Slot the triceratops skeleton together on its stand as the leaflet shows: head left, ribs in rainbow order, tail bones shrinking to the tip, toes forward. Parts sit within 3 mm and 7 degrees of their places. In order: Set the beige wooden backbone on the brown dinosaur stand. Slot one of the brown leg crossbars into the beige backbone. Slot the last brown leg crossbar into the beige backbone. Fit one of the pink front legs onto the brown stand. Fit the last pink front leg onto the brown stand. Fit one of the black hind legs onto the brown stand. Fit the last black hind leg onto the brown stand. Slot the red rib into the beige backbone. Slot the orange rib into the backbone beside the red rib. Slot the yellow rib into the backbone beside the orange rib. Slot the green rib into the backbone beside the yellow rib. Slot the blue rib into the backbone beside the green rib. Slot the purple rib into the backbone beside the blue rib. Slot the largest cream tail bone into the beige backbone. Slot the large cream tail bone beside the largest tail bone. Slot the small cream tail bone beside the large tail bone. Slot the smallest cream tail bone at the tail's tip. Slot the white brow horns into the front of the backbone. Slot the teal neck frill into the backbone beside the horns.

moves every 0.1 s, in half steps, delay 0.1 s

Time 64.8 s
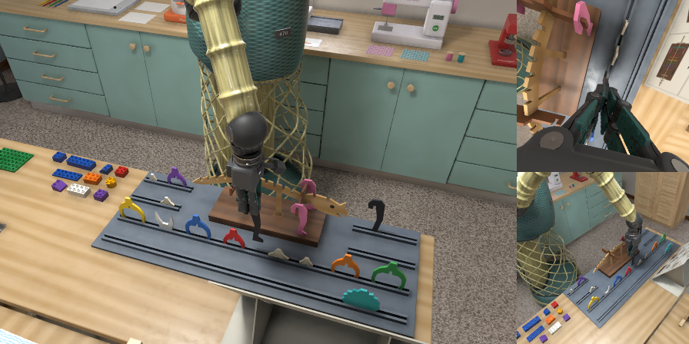C541 R493687442499600500470500405006e463532506

R461470582
R464488568
R469504548503498499500
R478514526
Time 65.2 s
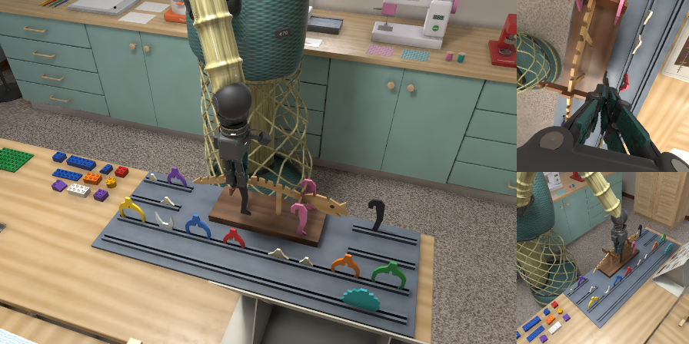C541 R485681459500600500470500405006e458521516

R488514511502500501500
R494510504
hold
hold
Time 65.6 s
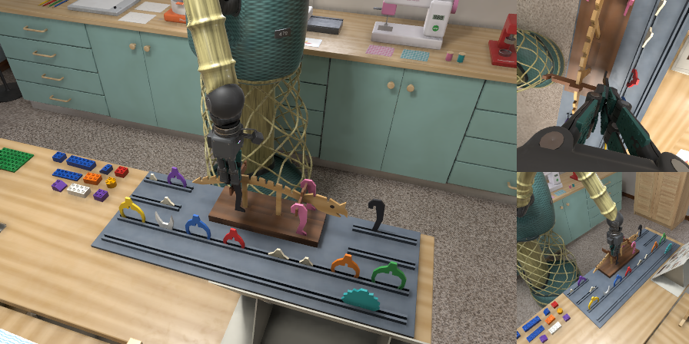C541 R481684462499600501470501405006e456521515

hold
hold
hold
hold
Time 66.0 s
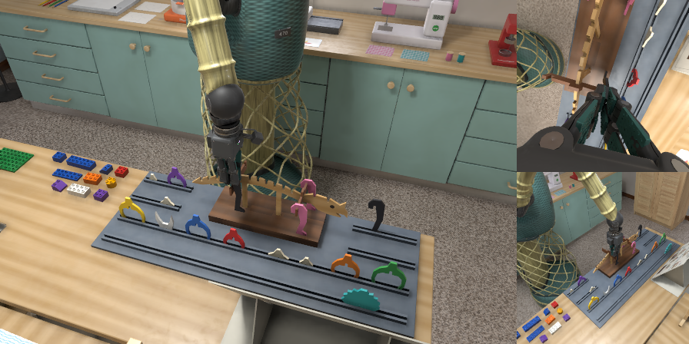C541 R481684462499600501470501405006e456521515

R502502501
R504506501498500499500
R503510503
R501510503
R500510500
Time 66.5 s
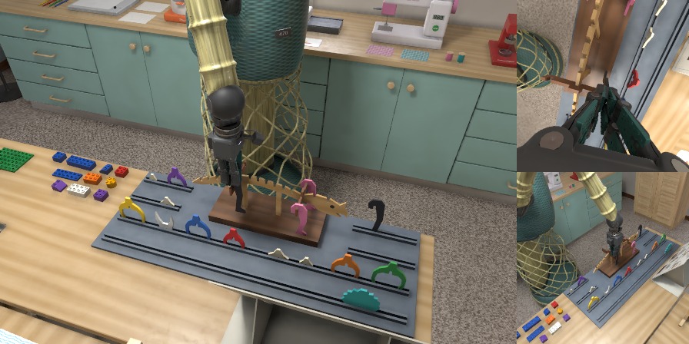C541 R482685463500600501470500405006e457522515

R500510500
R500510500
R502510501
R502510501
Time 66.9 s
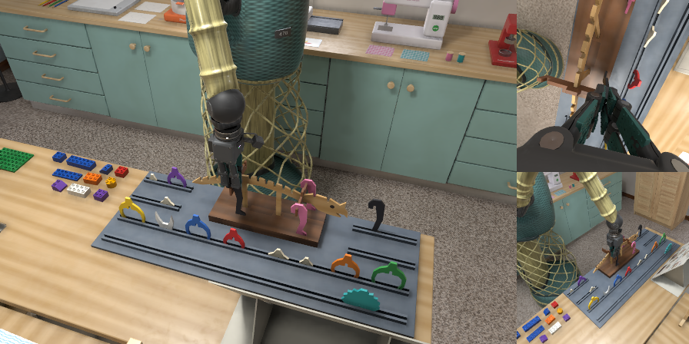C541 R481688462500600501470500405006e458524513

R500510500
R500510500
R500510500
R502510501
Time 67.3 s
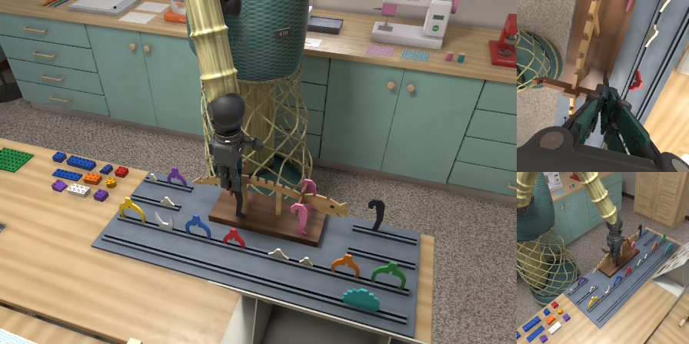C541 R481690462500600501470500405006e459525511

R502510501
R499508502
R499502502
hold
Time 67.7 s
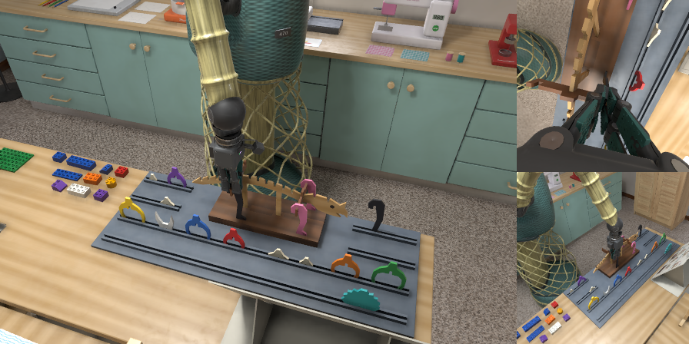C541 R482692462500600500470500405006e459526510

hold
hold
hold
hold
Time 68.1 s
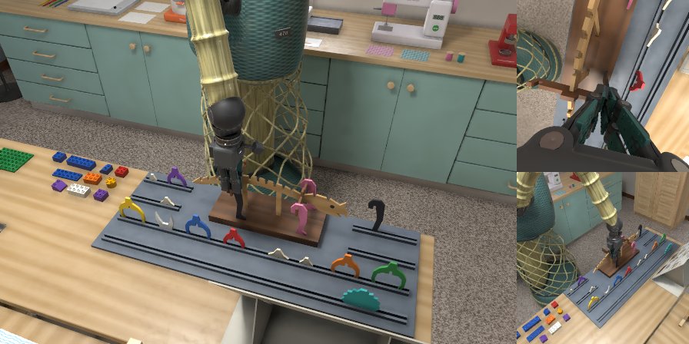C541 R481692462500600501470500405006e459526511

hold
R500500500500500500510
R500500500500500500506
hold
hold
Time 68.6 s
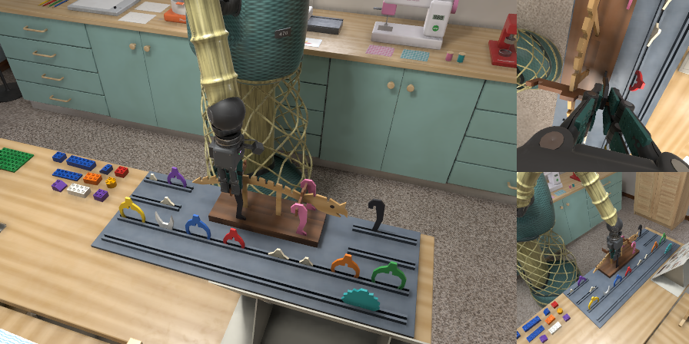C541 R481692462500600501470500405012e459526510

R502498501
R502490501
R502478501
R499458502
R501440503
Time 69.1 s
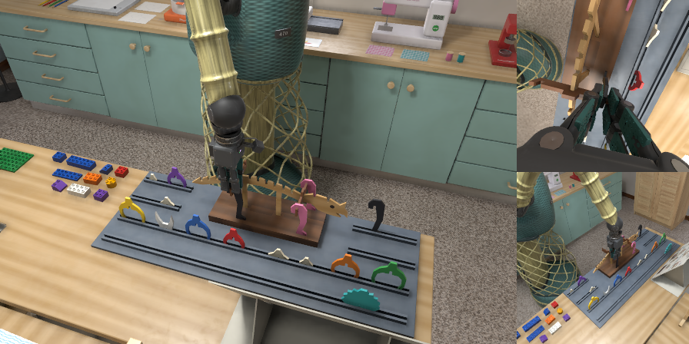C541 R482690462500600501470500405012e458525512

R515438501
R532448498
R559466495
R583480492
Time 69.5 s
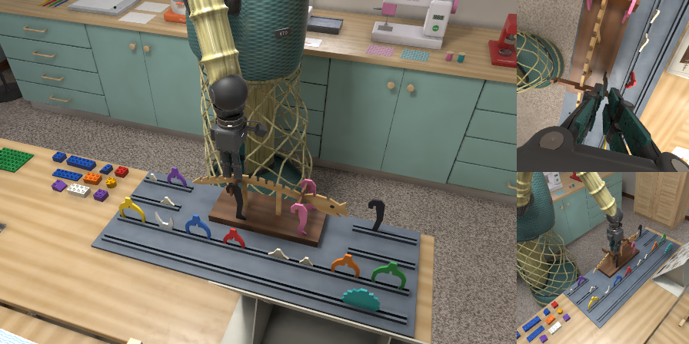C541 R486677462500600500470500405012e459517520

R600492492
R604496491
R606502492
R605504489498502499510
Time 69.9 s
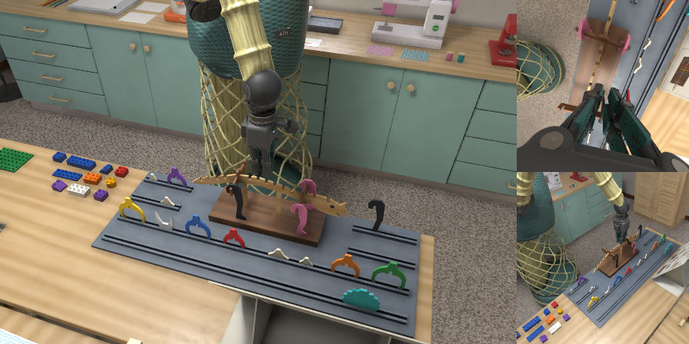C541 R508675460499600500470500405012e474519519

R604506491
R606506492
R604506491
R604508491
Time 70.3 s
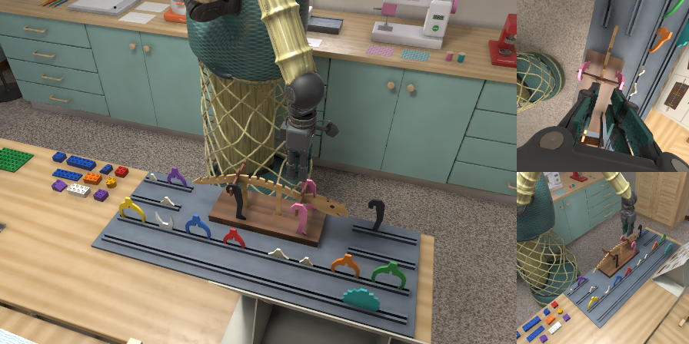C541 R530676458499600500469499405022e490524519

R603510491
R604512491
R605512489
R603516491
